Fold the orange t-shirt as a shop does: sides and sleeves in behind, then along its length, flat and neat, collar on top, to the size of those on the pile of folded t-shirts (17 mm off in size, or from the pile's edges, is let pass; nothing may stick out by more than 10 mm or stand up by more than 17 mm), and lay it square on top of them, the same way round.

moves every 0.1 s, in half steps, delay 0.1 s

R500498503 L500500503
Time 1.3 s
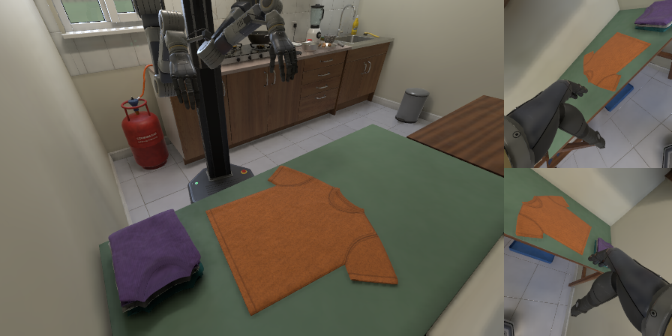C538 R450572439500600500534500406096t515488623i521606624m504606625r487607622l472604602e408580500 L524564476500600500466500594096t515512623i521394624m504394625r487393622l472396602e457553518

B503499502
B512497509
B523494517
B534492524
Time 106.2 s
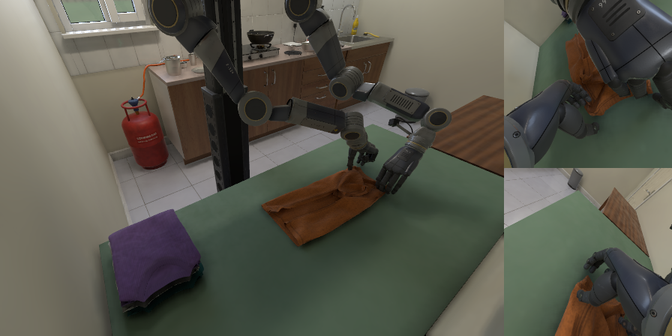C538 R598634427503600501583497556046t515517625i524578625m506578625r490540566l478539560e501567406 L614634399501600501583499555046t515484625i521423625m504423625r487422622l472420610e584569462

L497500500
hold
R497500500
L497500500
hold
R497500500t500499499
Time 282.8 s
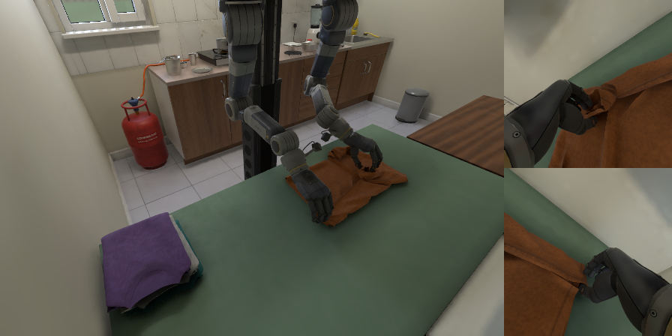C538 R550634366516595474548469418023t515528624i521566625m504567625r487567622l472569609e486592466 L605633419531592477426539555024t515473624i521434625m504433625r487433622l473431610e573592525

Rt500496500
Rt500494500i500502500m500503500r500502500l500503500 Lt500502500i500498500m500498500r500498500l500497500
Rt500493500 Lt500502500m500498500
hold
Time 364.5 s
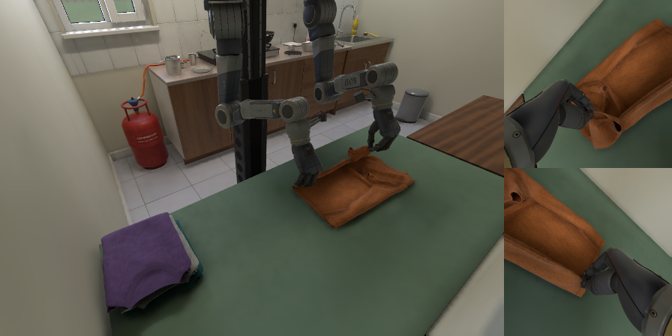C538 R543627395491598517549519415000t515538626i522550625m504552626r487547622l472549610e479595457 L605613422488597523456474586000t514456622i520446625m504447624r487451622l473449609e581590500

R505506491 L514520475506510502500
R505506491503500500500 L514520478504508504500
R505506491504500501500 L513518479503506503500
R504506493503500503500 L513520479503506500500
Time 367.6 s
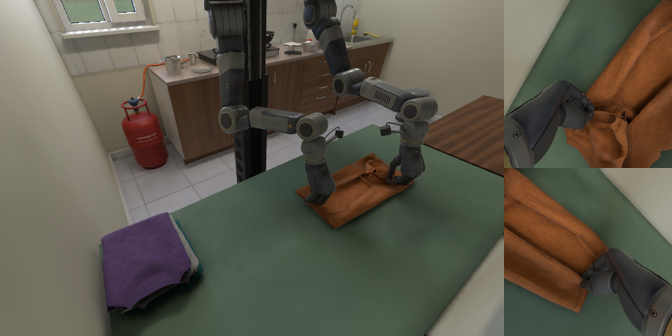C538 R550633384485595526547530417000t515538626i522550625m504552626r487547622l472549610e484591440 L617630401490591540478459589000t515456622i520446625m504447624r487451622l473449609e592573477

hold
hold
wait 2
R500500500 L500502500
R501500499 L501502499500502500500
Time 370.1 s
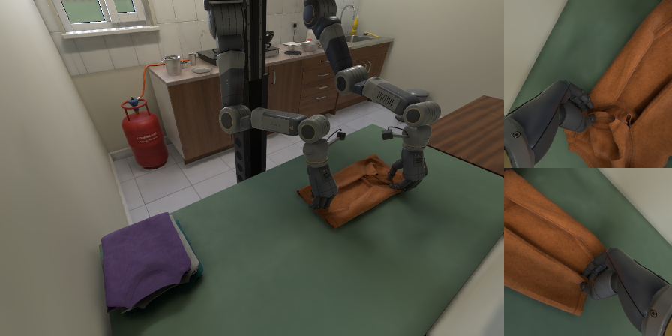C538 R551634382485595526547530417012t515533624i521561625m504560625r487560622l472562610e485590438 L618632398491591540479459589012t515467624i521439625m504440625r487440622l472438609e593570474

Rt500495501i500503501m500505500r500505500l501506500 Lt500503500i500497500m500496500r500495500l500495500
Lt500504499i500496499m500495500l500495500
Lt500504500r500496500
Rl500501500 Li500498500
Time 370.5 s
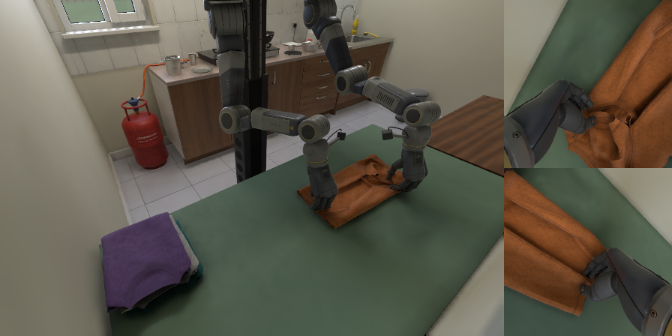C538 R551634382485595526547530417021t515529625i521565626m504565625r487565622l473568609e485590438 L618632398491591540479459589019t515470624i521436625m504436625r487435622l472433609e593570474

Rt500497500i500503500m500503500r500503500l500502500 Lt500504500i500496500m500496500r500496500l500496500
Rt500496500i500504500m500504500r500504500l500504500 Lt500504500i500495500m500496500r500496500
hold
hold
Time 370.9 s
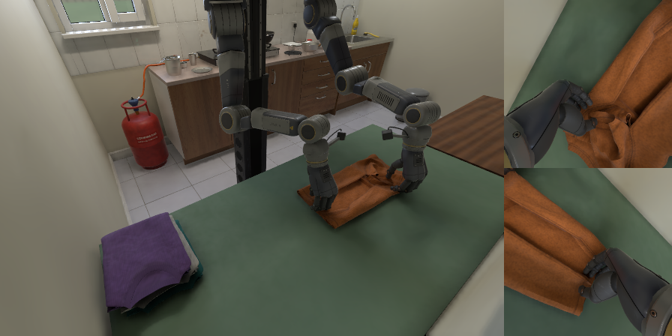C538 R551634382485595526547530417028t515526625i521568626m504568625r487569622l473571609e485590438 L618632398491591540479459589028t514475624i521432625m504432625r487431622l472429609e593570474

hold
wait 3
R500490500i500501500m500501500r500501499 L499490501497500500500
R500482500499500499500t500498500i500502500m500502500r500502499l500501500 L500480500
R500470500496500496500 L501468499496500499500
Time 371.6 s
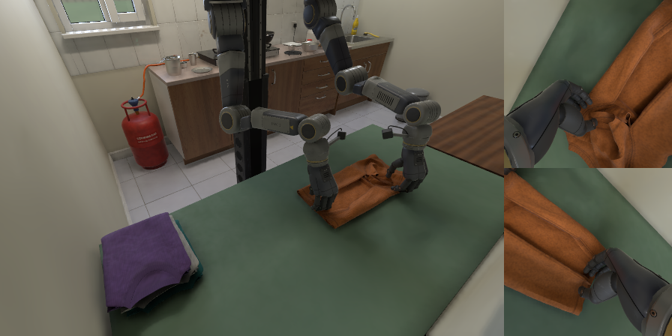C538 R551632381485596526547530417030t515524625i521569626m504570625r487570621l473572609e485590438 L618630398491592539480460589029t514475624i521430625m504431625r487431622l472429609e593570475

R499462499494500498500t500497500i500502500m500502500r500502500l500502500 L501460499491500498500t501499500i500499500r500501500l500501500
R496458499493496496500 L499460504487500497500i500501500m500501500
R492458501491492492500t500498500i500502500m500502500r500502500l500503500 L499462510484498497500t500498500i500503500m500502500r500502500l500502500
R486460504490490491500 L498466520483498495500t500496499i500501500m500501500
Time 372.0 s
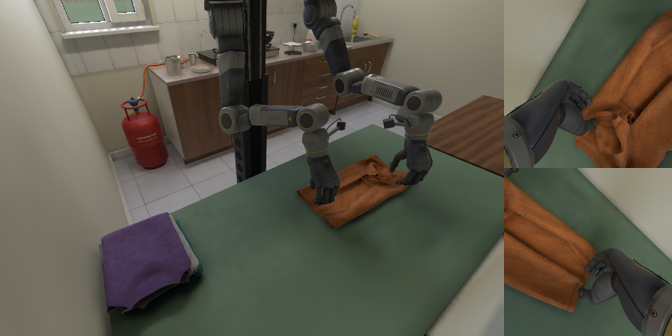C538 R551624381488597520550524417035t515522625i521571626m504572625r487572621l473574609e484591438 L618623398493594532479467592028t515475624i521431625m504431625r487431622l472430609e593573478

R482462503487488491500t500498500i500502500m500502500r501502500l500502500 L498472530483498495500t501490498i500503500m500502500r500503500l500503500
R476466503487486491500 L497476543483498495500t500499500i500499500m499500500
R469468505487486491500t500498500i500502500m500502500r500502500l500502500 L499476552480496496500t500496499i500503499m500502499r500503500l501503500
R463472505488486489500 L497480564480496496500t499501501i500502500m500503500
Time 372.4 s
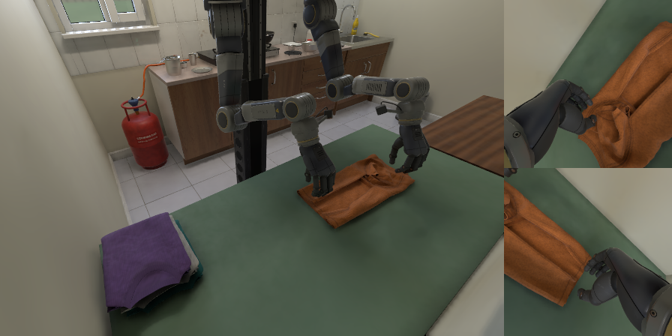C538 R546617381494599510559512420039t515520625i521574626m504574625r488574621l473576609e481592443 L618617404496598518476481595021t515469624i521432625m504433625r487434622l472433609e590582488

R459476507488488489500t501498500i500502500m500502500r500502500l500502500 L497484572483498495500t500499501i500503501m500504501r500503500l500503500
R459482507488488492500m500501500 L496488571486498495500t500500501i500502501m500504501l500502500
R462488507491490495500m500501500 L497492564487498497500t500499500i500504500m500503500
R472492505494492495500 L497498548490498499500t500494499i500503499m500502499
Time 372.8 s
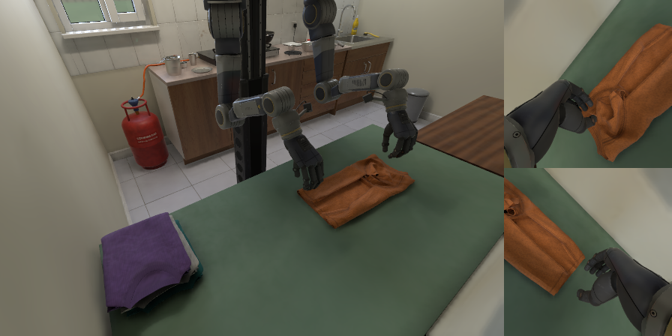C538 R538612381500600500567500426043t515518625i521576626m504576625r488576621l473578609e478595454 L617614419499600505473495596016t515468624i521436626m504438626r487437622l472436609e582591504

R482496503496496496500 L498500533493500499500t500499500i500502500m500501500
R490498502499498499500 L498500517t500496499i500502500m500502500
Lt500502500i500501500m500500501
Lm500499500
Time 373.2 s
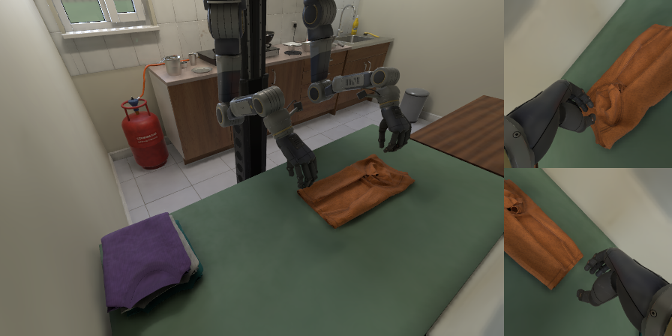C538 R535611382502600498569497428043t515518625i521576626m504576625r488576621l473578609e478595459 L617613425500600500473500596010t515465624i521439625m504440625r487438622l473436609e577593512

Lt500503501i500499500m500499500
L499498501
hold
hold
R500500503
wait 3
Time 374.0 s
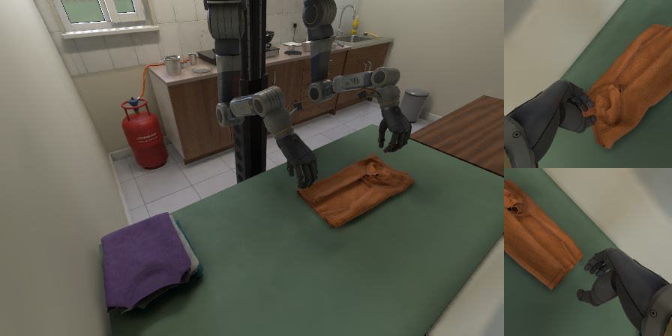C538 R535611382502600498569497428043t515518625i521576626m504576625r488576621l473578609e478595459 L617613425500600500473500596014t515468625i521438625m504439625r487438622l473436609e578593511

L496502504i500501500r500501500l500501500
L490506505496498499500t500499500i500499500m500501500
L483510507494498498500i500501500
L479512508491500498500i500499500r500501500l500501500
L477516511490500496500t500495499i500502500m500501500
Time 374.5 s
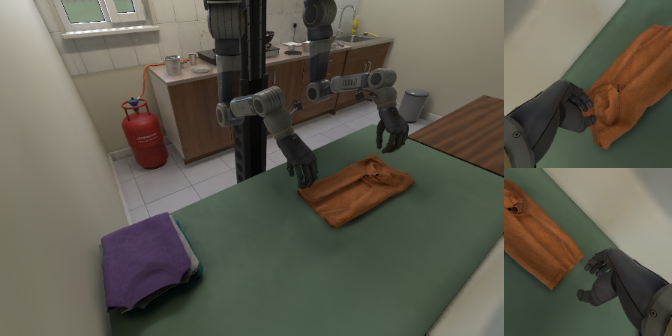C538 R535611382502600498569497428043t515518625i521576626m504576625r488576621l473578609e478595459 L616615425501600498472502596013t515467625i521438625m504439625r487439622l472437609e575594514

L477522511488498495500t500498500i500502500m500501500r500502500l500502500
L476524509487498497500t500495499m500502500l500501500
L478526507487498497500t500500501i500502500r500502500l500502500
L481526507487498497500t500497499m500502499l500501500
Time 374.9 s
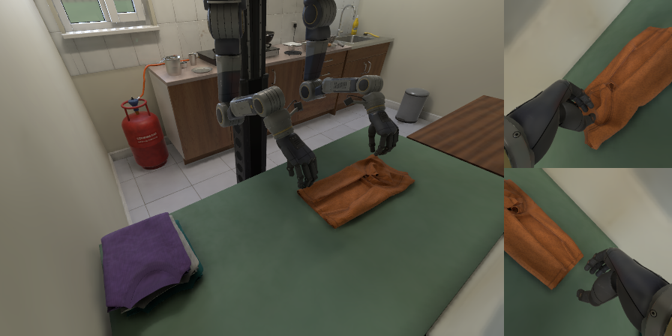C538 R535611382502600498569497428043t515518625i521576626m504576625r488576621l473578609e478595459 L611620427503599489472511595008t515464624i521440625m504441625r487440622l472438609e569595522

L483526507487498497500t500501500i500502500m500501500r500501500l500501500
L488528505487498497500m500501500l500501500
L492528503488498495500
L493530502
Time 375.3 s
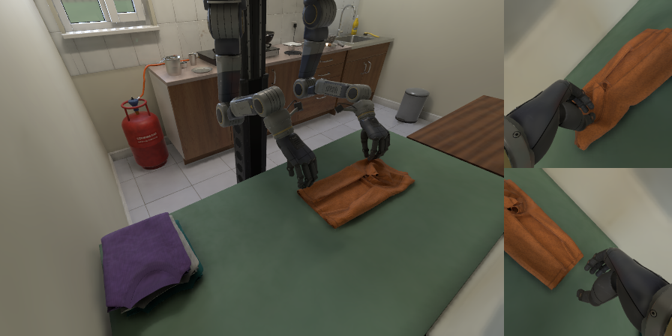C538 R535611382502600498569497428043t515518625i521576626m504576625r488576621l473578609e478595459 L607626427506598480471521593006t515463624i521442625m504442625r488442622l472440609e563595530

L496530499497500500500
L497526497
L499522499
L499516499
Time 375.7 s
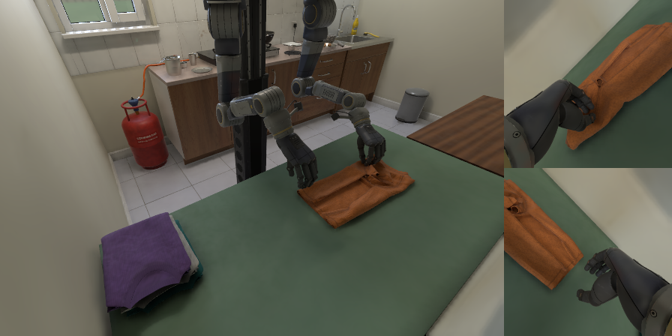C538 R535611382502600498569497428043t515518625i521576626m504576625r488576621l473578609e478595459 L607632427507597477470524592006t515464624i521443625m504443625r488442622l472440609e561595532

L500510500
L499504501
hold
hold
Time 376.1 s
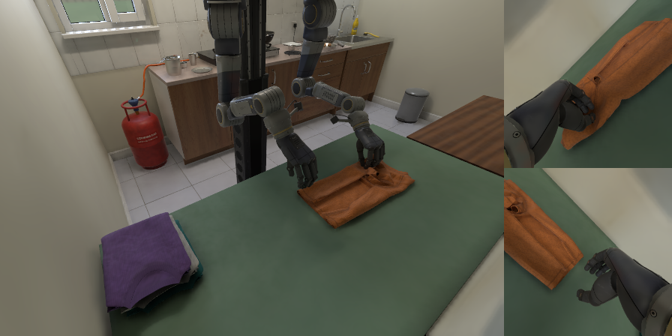C538 R535611382502600498569497428043t515518625i521576626m504576625r488576621l473578609e478595459 L606635426507597477470525592006t515464624i521443625m504443625r488442622l472440609e561595532

hold
Lt500500501
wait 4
L501500499t500504500i500498500m500497500r500498500l500497500
L503500497t500506500i500497500m500496500r500497500l500496500
L501500496t500507500i500495500m500496500r500496500l500496500
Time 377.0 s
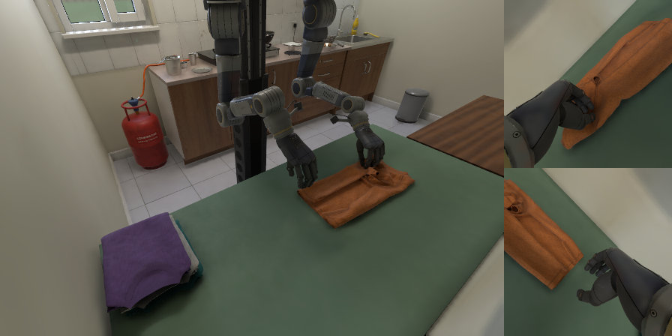C538 R535611382502600498569497428043t515518625i521576626m504576625r488576621l473578609e478595459 L606634426507597477470524592006t515464625i521442625m504442625r488441622l472440609e561595532

L501500496t500507500m500497500r500497500l500497500
L501500496t500508500i500496500m500496500r500496500l500496500
L501500496t500508500i500496500m500496500r500496500l500496500
L501498496t500509500i500495500m500495500r500495500l500496500
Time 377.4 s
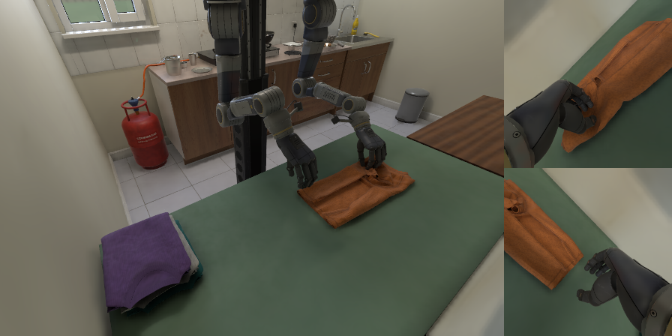C538 R535611382502600498569497428043t515518625i521576626m504576625r488576621l473578609e478595459 L607634425507597477470524592017t515470624i521438625m504437625r488437622l472435609e562595531

L500498497t500510500i500495500m500495500r500495500l500496500
L500500497503500500500t500510500i500496500m500496500r500496500l500496500
L501500496504500501500t500510500i500495500m500495500r500495500l500495500
L501500496506500502500
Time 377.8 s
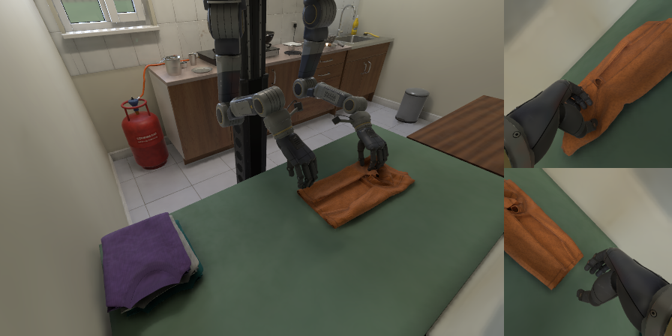C538 R535611382502600498569497428043t515518625i521576626m504576625r488576621l473578609e478595459 L607634424507597478470523593030t515477623i521432625m504432625r487431622l472429609e563595529

L501500496506500502500t500510500i500495500m500495500r500495500l500495500
L501500496504500501500r500497500
L501500496504500501500t500509501i500495501m500495501r500496500l501495500
L501500496504500501500i500497500
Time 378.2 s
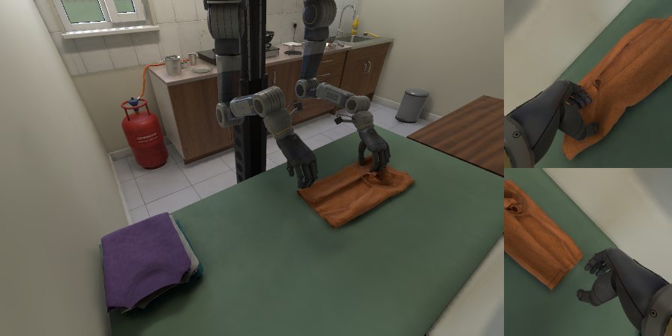C538 R535611382502600498569497428043t515518625i521576626m504576625r488576621l473578609e478595459 L608634423506598482470519593042t515484623i521427625m504427625r487425622l472424609e565595527

L501500496504500501500t500508501i500495500m500495500r500496500l500496500
L501500496
L503500497501500501500t501507500i500495500m500496500r500495500l500496500
L503502497501500501500m500497500
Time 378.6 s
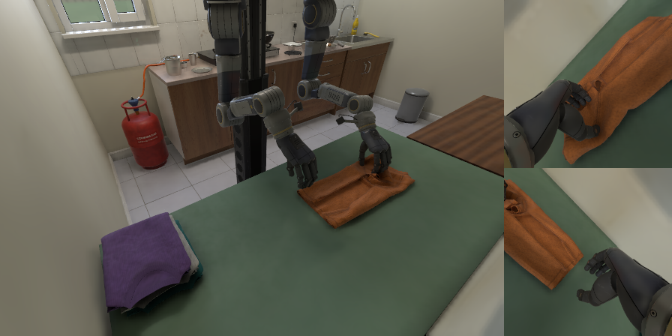C538 R535611382502600498569497428043t515518625i521576626m504576625r488576621l473578609e478595459 L608634421505599485470516594053t515490624i521422625m504421625r487421622l472419609e567595524

L503502497503500500500t501507500i500495500m500496500r500495500l500496500
L501500496503500500500i500497500l500497500
L501500496501500501500t500507500i500495500m500495500r500495500l500496500
L501500496501500501500i500497500r500497500l500497500
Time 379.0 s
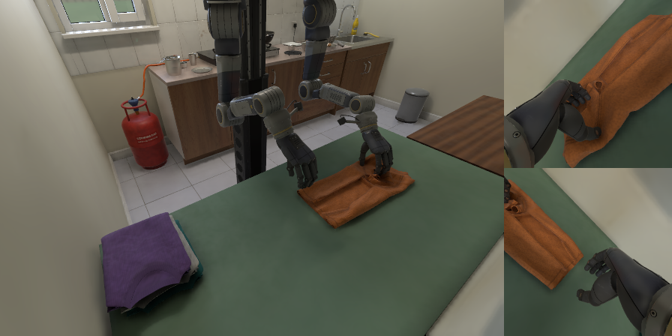C538 R535611382502600498569497428043t515518625i521576626m504576625r488576621l473578609e478595459 L609634420505599487470514594062t515494624i521417625m504417625r487416622l472414609e569595522

L501500496t500507499i500495500m500495500r500496500l500496499
L500500497501500501500r500497500
L501500499t500507499i500495500m500496500r500495500l500496499
L501500496
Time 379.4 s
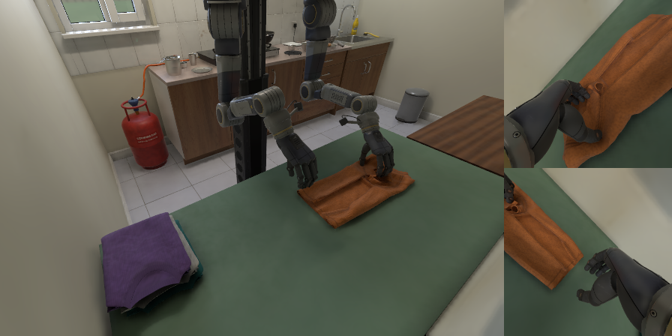C538 R535611382502600498569497428043t515518625i521576626m504576625r488576621l473578609e478595459 L609634419503599489470512595072t515499624i521412625m504411625r487411622l472409609e570595521

L501500496501500499500t500506500i500496500m500495500r500495500l500496498
L501500496r500497500
L501498496500500500500t500505500i500496500m500495500r500496500l500495498
L501498496501500501500
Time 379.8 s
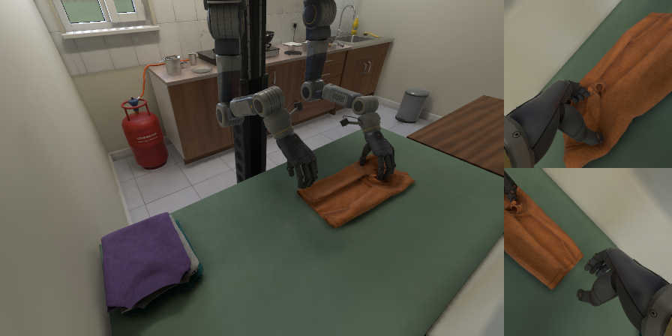C538 R535611382502600498569497428043t515518625i521576626m504576625r488576621l473578609e478595459 L609634418504599490470510595082t515504624i521407625m504406625r487406622l473408608e571595519

L501500496t500505499i500495500m500496500r500496500l499494497
hold
L500498497500500500500t500505499i500496500m500496500r500495500l500495498
L501498496
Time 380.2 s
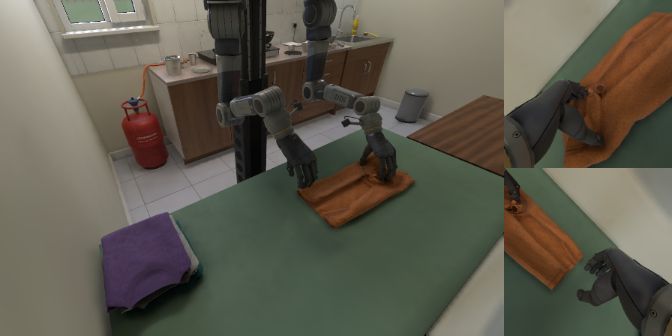C538 R535611382502600498569497428043t515518625i521576626m504576625r488576621l473578609e478595459 L610634417503600491470509595091t515508623i521401625m504402625r487402622l472404606e572595518

L501498496t500504499i500497500m500496500r500496500l499495497
L501500496500500500500i500497500m500496500r500497500l499496498
L501500496501500501500i500497499r500497500l499496498
L503498497i500497499m501496500r500497500l500495497
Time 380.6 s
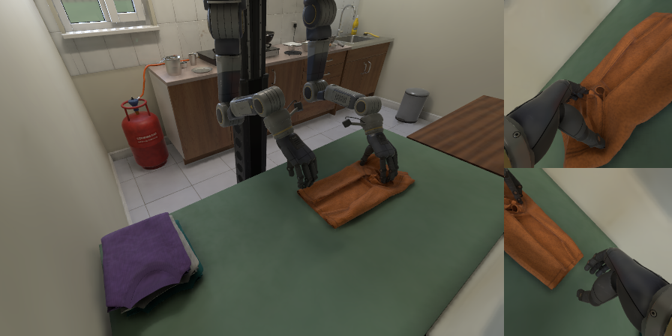C538 R535611382502600498569497428043t515518625i521576626m504576625r488576621l473578609e478595459 L610634415503600492470509595096t515513622i522397625m503397625r487397622l472400605e573595516

L503498497t500499501l500497498
Lm500498500
L500498500
hold
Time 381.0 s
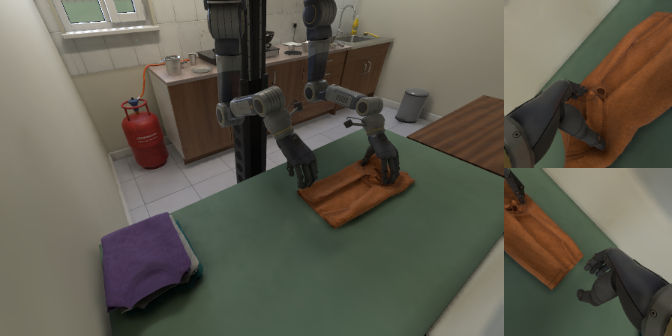C538 R535611382502600498569497428043t515518625i521576626m504576625r488576621l473578609e478595459 L610634415502600492470508595096t515514623i522394624m504394626r487394622l473398604e574594515

hold
hold
L499492501
L499482501
L499468501
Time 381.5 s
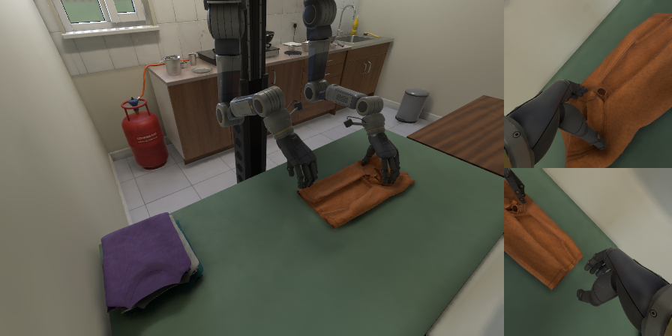C538 R535611382502600498569497428043t515518625i521576626m504576625r488576621l473578609e478595459 L610633414502600492470508595096t515513623i522394624m504394626r487394622l473398604e574594515

L499458501t500495502i499504502m500504500r500504500l499500500
L497450500t500494502i499502501m500501500r500506500l500502501
L494444500t500488503i500505502m500503500r500506500
L487440497t500495500i500506500m500504499l500503502
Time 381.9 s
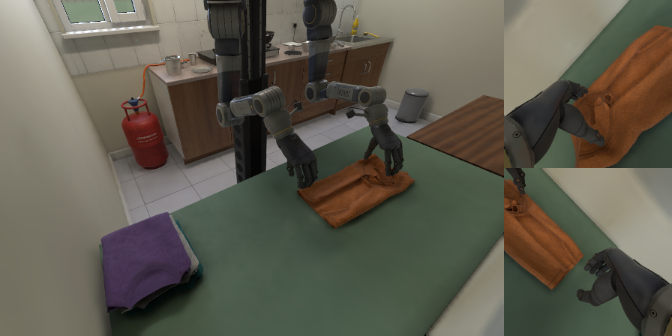C538 R535611382502600498569497428043t515518625i521576626m504576625r488576621l473578609e478595459 L610624414502600492469508595096t515508624i521397625m504396626r487399622l473401605e574594514

L478442494t500494499i500510500m500508499r500507500l500505502
L476452494t500498499i500506500m500501500r500503500l499500500
L476460494t500495500i500501500m500503500r500505500l500502501
L480470496t500497500i500503500m500505501r500502500l500503502
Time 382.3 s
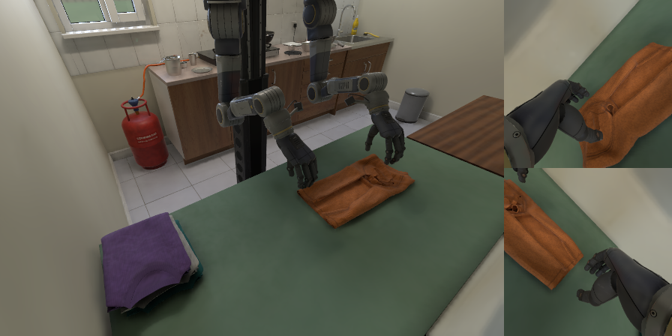C538 R535611382502600498569497428043t515518625i521576626m504576625r488576621l473578609e478595459 L606612413502600492470508595081t515500624i521406626m504401625r487404622l472404607e576593511

L487480497t500496500r500504500l500502501
L493490499i500503500m500505501r500504500l500503501
Li500502500m500505500
Li501500500m500500499
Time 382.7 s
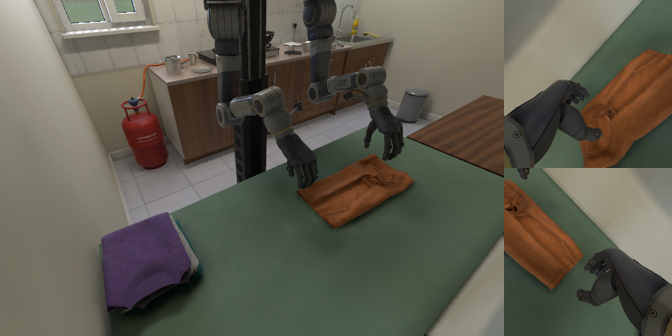C538 R535611382502600498569497428043t515518625i521576626m504576625r488576621l473578609e478595459 L603608412502600492470508595072t515496625i521409626m504407626r487409622l472408608e577593509

Lt500490500i500504500m500501499
Lt499500500i500499500 B501499499
Lt500494500i500503500m500504500 B507494492
Lt500505500i500499500m500502501 B518485479
